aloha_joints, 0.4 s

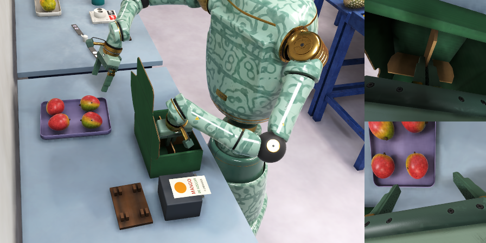R joints 58 64 -65 116 79 -92 88, 482 -326 918, 37 -6 -93, -17 -99 0, 110. L joints 48 25 -55 102 101 -112 -11, 418 58 873, -11 -32 -94, 95 -30 -1, 3. Torso joints 343. Base. Camera 1072 905 1822, -50 -60 -62, -81 58 9
[0.844, 0.436, -0.966, 1.772, 1.758, -1.956, -0.200, 0.03, 1.012, 1.115, -1.132, 2.024, 1.381, -1.599, 1.540, 1.00, 0.343, 0.000, 0.000, 0.000]

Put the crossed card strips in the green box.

[0.807, 0.424, -0.970, 1.738, 1.695, -1.922, -0.250, 0.24, 1.012, 1.114, -1.132, 2.024, 1.381, -1.599, 1.540, 1.00, 0.343, 0.000, 0.000, 0.000]
